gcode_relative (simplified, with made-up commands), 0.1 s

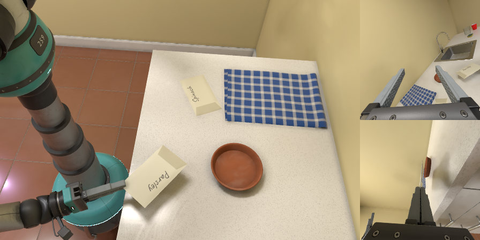R 279 -230 65, 91 41 0, 0 -1 -100, 1. L 342 200 394, 71 -70 -7, -67 -63 -40, 80. Camera 448 -529 829, -4 56 -83, 100 8 1

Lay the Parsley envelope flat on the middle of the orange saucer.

T1 G91 G1 X16.4 Y3.4 Z8.2 A-0.6 B0.7 C0.8 S0.0
